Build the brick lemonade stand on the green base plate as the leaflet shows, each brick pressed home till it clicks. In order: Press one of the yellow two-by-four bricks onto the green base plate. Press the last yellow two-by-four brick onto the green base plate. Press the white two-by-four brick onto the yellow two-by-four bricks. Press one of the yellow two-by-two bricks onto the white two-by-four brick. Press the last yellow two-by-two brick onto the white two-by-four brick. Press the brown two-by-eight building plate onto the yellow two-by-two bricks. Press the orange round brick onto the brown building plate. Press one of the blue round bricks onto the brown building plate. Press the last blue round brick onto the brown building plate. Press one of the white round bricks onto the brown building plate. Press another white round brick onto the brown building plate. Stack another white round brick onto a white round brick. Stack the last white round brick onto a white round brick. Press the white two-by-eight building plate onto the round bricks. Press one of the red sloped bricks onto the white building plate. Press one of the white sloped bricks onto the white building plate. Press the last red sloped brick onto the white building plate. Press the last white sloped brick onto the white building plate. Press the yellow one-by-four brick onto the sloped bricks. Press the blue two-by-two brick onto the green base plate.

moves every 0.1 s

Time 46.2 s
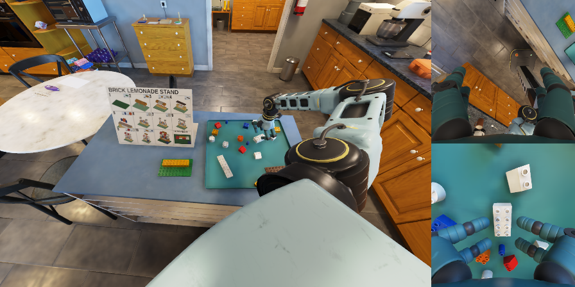C552 R564650382500600500545500411034t519475609i519525610m481525610r481475610e590553323 L383519232500600500575500566112t519566631i519434631m481434631r481566631e415499171 E459552

hold
R499500498
R498500498
hold
R499499498
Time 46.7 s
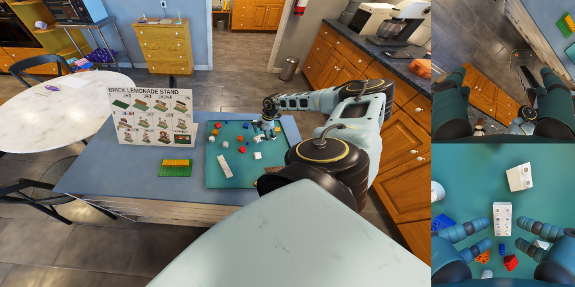C552 R563650382500600500545500411034t519475609i519525610m481525610r481475610e590553324 L383519232500600500575500566112t519566631i519434631m481434631r481566631e415499171 E459552

hold
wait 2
R500503499500499501500t500501499i500498499m500498499r500502499
R500507500t500503499i500495498m500495498r500505498
R500511500t500501499i500498499m500498499r500502499
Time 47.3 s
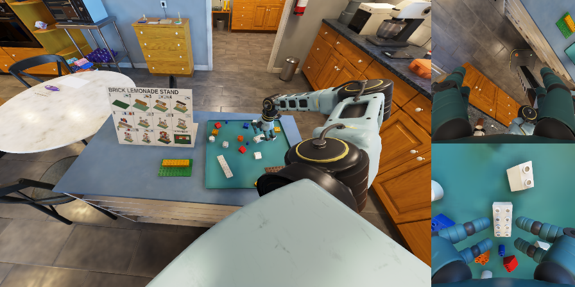C552 R563652382500600500546500411030t519476609i519523609m481523609r481477609e590553324 L383519232500600500575500566112t519566631i519434631m481434631r481566631e415499171 E459552

R500514500t500504499i500495498m500495498r500505498
R501514500t500500501i500501501m500501501r500499501
R500512499t500500501m500501501
Ri500502501
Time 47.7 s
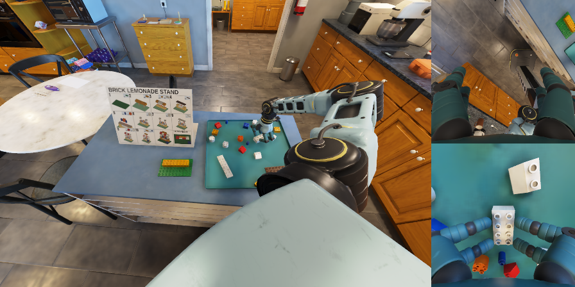C552 R563656382499600500546500411029t519477609i519523609m481522609r481478609e588555325 L383519232500600500575500566112t519566631i519434631m481434631r481566631e415499171 E459552

R500503498
Rr500499500
hold
hold
R500500499t500505500i500495500m500495500r500505500
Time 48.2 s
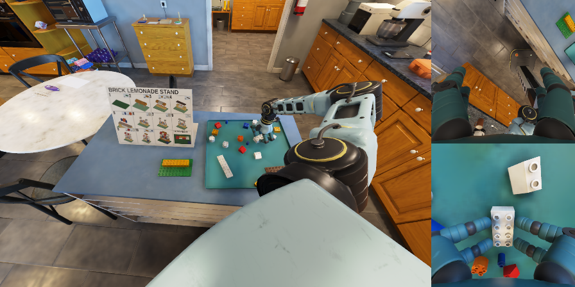C552 R563657382500600500546500411030t519477609i519523609m481523609r481477609e588556325 L383519232500600500575500566112t519566631i519434631m481434631r481566631e415499171 E459552

hold
R500500499t500505500i500495500m500495500r500505500
R500500499t500505500i500495500m500495500r500505500
Rt500501499i500498499m500498499r500502499
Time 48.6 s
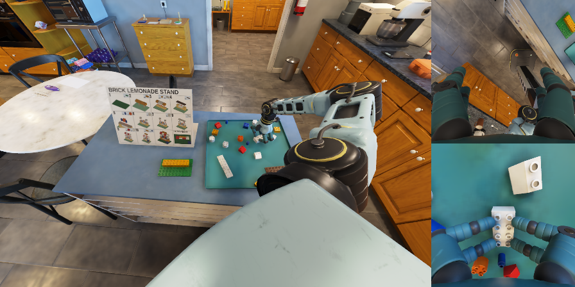C552 R563657382500600500546500411020t519482610i519519609m481518610r481482610e588556326 L383520232500600500575500566112t519566631i519434631m481434631r481566631e415499171 E459552

Rt500503498i500495497m500495497r500505497
Rt500505496i500492495m500492495r500508495
Rt500506496i500491494m500491494r500509494
Ri500491495
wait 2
R498488498
R494476497500501500500
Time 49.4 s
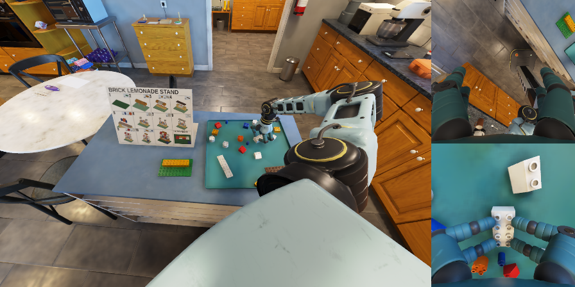C552 R563656382500600500546500411020t519482609i519518609m481518609r481482609e588556325 L383520232500600500575500566112t519566631i519434631m481434631r481566631e415499171 E459552

R477468491500504500500
R459469484500506499500
R442475477500508500500
R432481474500508500500
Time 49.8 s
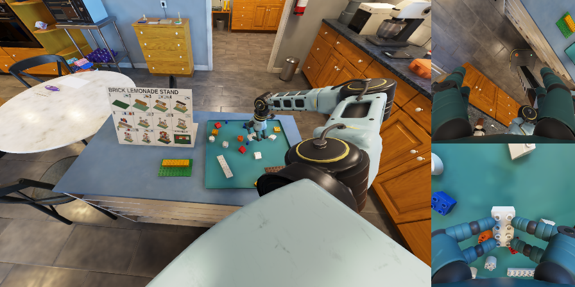C552 R549646377500600500540500408020t519482609i519518609m481518609r481482609e590553324 L383519232500600500575500566112t519566631i519434631m481434631r481566631e415499171 E459552

R427487473500509500500
R425491473500509500500
R425494472500508500500
R425495472500508501500
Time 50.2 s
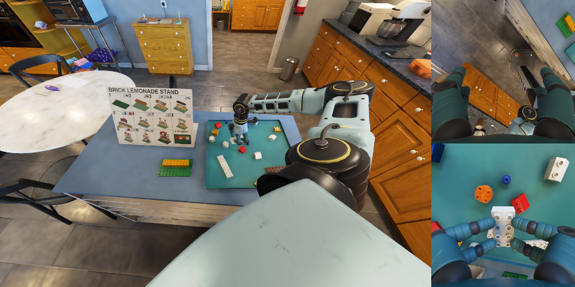C552 R525643368501600500531500405020t519482609i519518609m481518609r481482609e584556328 L383520232500600500575500566112t519566631i519434631m481434631r481566631e415499171 E459552

R425497471499508501500
R425498471499508501500e457518523
R425499471500508500500e451519522
R425500472500508500500
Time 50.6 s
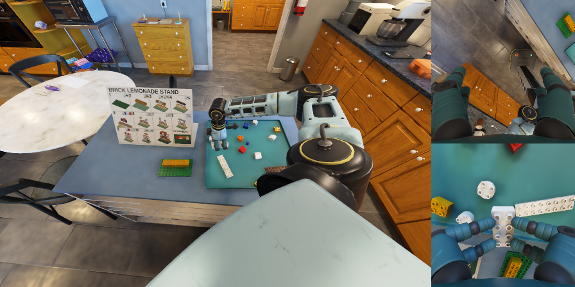C552 R501643359501600500522500402020t519482609i519518609m481518609r481482609e571563336 L383519232500600500575500566112t519566631i519434631m481434631r481566631e415499171 E459552

R425501472500508500500
R426502472500508501500
R426503471501508501500
R426504471501508501500
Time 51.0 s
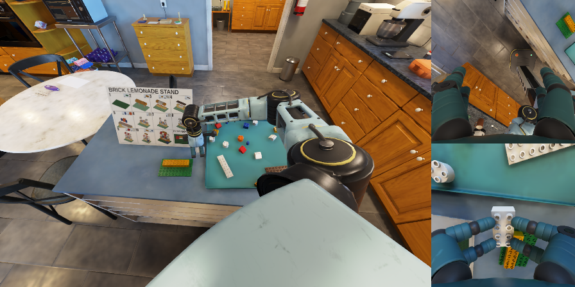C552 R476644351501600500512500401019t519482609i519518609m481518609r481482609e552570340 L384519232500600500575500566112t519566631i519434631m481434631r481566631e415499171 E459552

R429505473501508501500
R435506475500508501500
R448508480500507501500
R462509485500506501500
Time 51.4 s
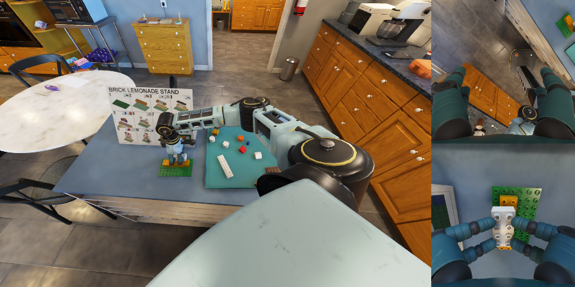C552 R456646343501600500504500400020t519482609i519518609m481518609r481482609e532575339 L384520232500600500575500566112t519566631i519434631m481434631r481566631e416499171 E459552

R478506491
hold
R498501498
hold
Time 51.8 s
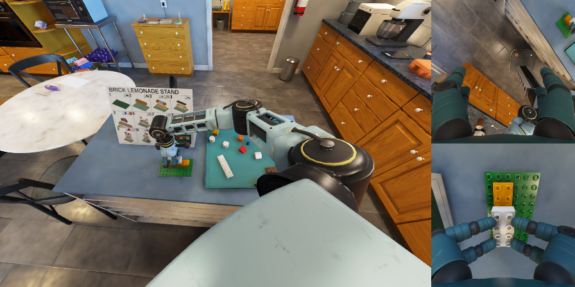C552 R451648341500600500501500400020t519482609i519518609m481518609r481482609e526576337 L384519232500600500575500566112t519566631i519434631m481434631r481566631e416499171 E459552

hold
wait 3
R502499501
R503499501
hold
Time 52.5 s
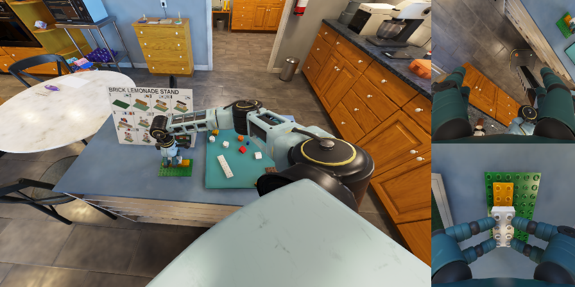C552 R452648342500600500501500400020t519482609i519518609m481518609r481482609e526576337 L384520232500600500575500566112t519566631i519434631m481434631r481566631e416499171 E459552

hold
hold
R501502500500501500500
R501504500
R501505500
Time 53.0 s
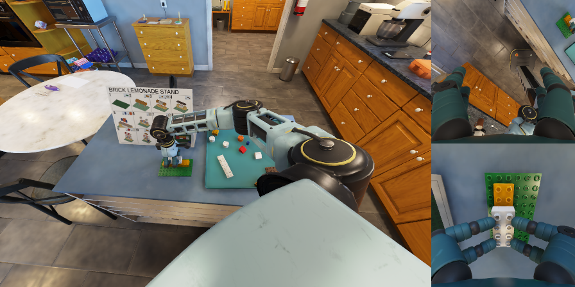C552 R452648342500600500501500400020t519482609i519518609m481518609r481482609e526576337 L384520232500600500575500566112t519566631i519434631m481434631r481566631e416499171 E459552

R501505500500501500500
Rt500505498i500491494r500508496
hold
hold
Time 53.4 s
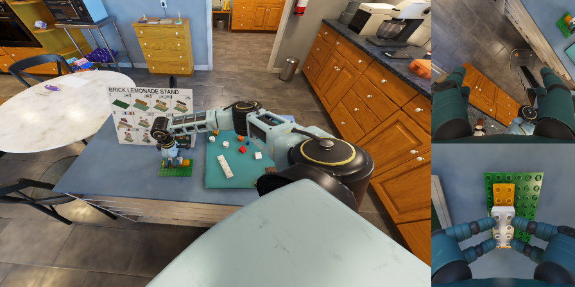C552 R452650342500600500500500400020t519482609i519518609m481518609r481482609e526577337 L384520232500600500575500566112t519566631i519434631m481434631r481566631e416499171 E459552

R501500499
hold
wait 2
R501500499501500500500
R501500499503499500500
